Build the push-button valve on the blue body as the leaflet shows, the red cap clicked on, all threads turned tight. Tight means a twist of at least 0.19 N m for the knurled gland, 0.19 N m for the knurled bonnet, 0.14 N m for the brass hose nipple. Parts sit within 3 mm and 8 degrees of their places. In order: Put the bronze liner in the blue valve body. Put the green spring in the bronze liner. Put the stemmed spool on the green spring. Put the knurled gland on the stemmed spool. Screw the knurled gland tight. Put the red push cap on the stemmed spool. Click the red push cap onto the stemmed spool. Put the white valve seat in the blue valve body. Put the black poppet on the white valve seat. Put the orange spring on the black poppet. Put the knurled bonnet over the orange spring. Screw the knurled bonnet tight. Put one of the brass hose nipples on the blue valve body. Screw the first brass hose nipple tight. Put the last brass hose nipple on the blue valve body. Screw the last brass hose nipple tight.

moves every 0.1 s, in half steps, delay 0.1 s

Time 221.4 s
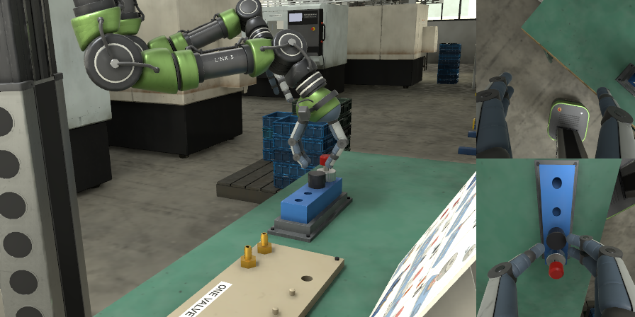C516 R539573496500600501409500542034t500474644i512525646m488526646e440517476 L529549586537593507509504401126t500575645i512426647m488426647e425519582

Rt500498501
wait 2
R497498497t500501500
R488500485499500498500t500503499i500499500m500498500
R476504468499500496500t500509498i500494499m500493499
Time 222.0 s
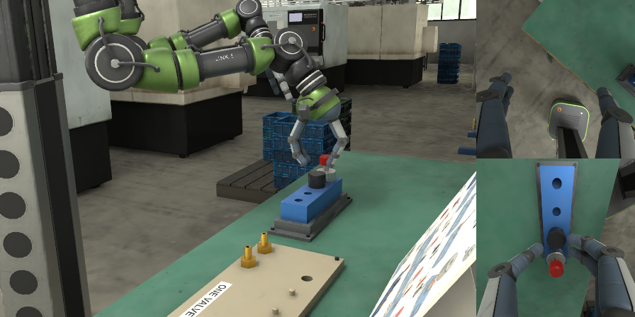C516 R539572496500600501409500542037t500472645i512527646m488527646e440518476 L529549586537593507509504401126t500575645i512426647m488426647e425519582

R459508442498502494500t500503499i500498500m500498500
R446510421498502494500t500509498i500493499m500493499
R437512408497502492500t500496502i500502501m500502501
R432514401497502492500i500502501
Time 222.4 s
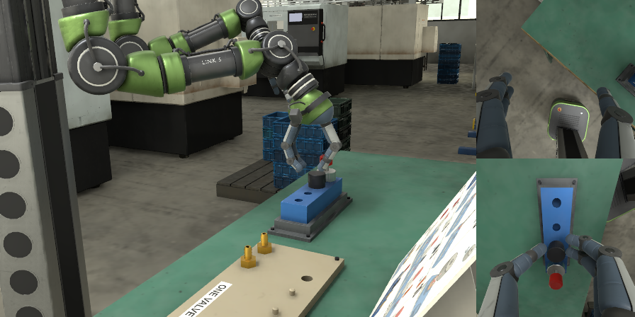C516 R532574485503600500410503543025t500480644i512522646m488522646e428519472 L529549586537593507509504401126t500575645i512426647m488426647e425519582

R430516399497502491500t500494502
R432514401497502491500t500497500
R432514401497502491500m500501500
R432514401497504492500
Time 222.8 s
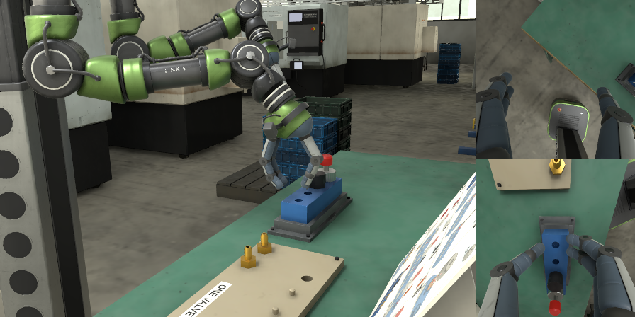C516 R520576468509600498411509544033t500474646i512525647m488524647e412518470 L529549586537593507509504401126t500575645i512426647m488426647e425519582

R433514404497504492500
R438514411496502493500
R450510428496502495500
R463508447497502497500
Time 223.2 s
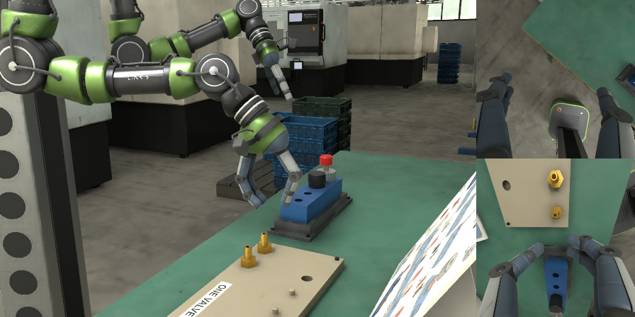C516 R509579451513599497412513545034t500474645i512525647m488525647e401516475 L529549586537593507509504401126t500575645i512426647m488426647e426519582

R480504471
R490502489499500498500
hold
R497498499
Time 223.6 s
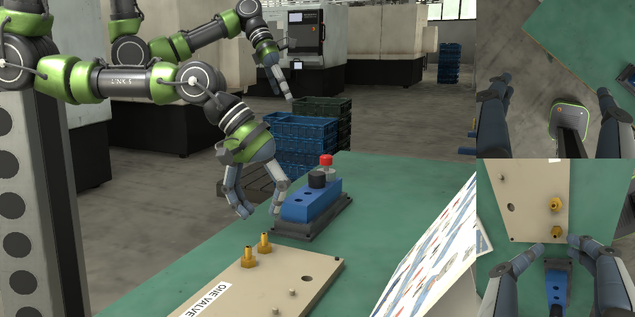C516 R506580446514599496412514546034t500474645i512525647m488525647e399516477 L529549586537593507509504401126t500575645i512426647m488426647e426519582

hold
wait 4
R501500502
hold
hold
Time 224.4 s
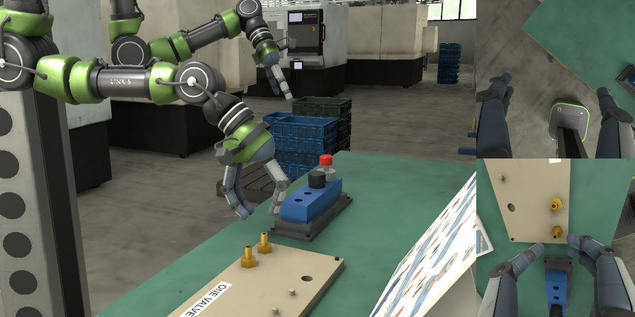C516 R506580446514599496412515546034t500474645i512525647m488525647e400516477 L529549586537593507509504401126t500575645i512426647m488426647e426519582

hold
R503508497502500506500
R509520495503500514500
R513534494505500521500
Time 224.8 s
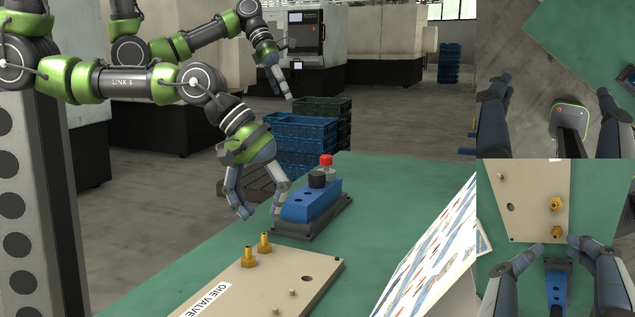C516 R507581446511599497412511546034t500474645i512525647m488525647e402516476 L529549586537593507509504401126t500575645i512426647m488426647e426519582

R511544494506498523500
R507548496506498517500
R501548497
R498540501
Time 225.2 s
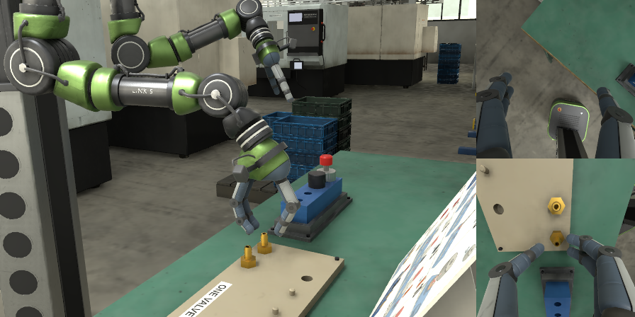C516 R509590445500600500411500545034t500474645i512525647m488525647e410518474 L529549586537593507509504401126t500575645i512426647m488426647e426519582

R496532501
R496520501
R498514501
R500510500
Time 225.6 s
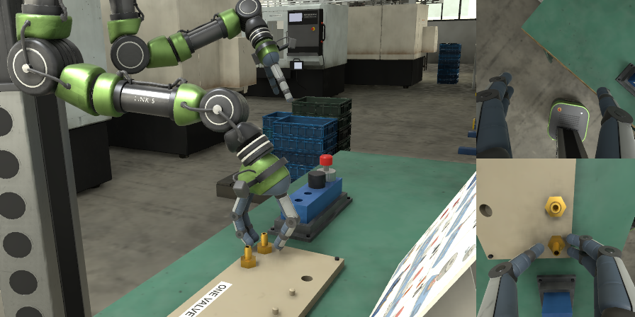C516 R508594445500600500411500545034t500474645i512525647m488525647e411518474 L529549586537593507509504401126t500575645i512426647m488426647e425519582

R500508500
hold
R497500499
hold
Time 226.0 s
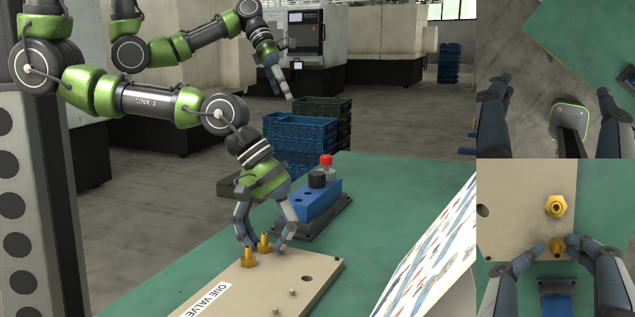C516 R508595445500600500411500545034t500474645i512525647m488525647e411518474 L529549586537593507509504401126t500575645i512426647m488426647e426519582

hold
hold
Rt500504500i500496500m500495500
Ri500495500
Rt500505500i500495500m500495500
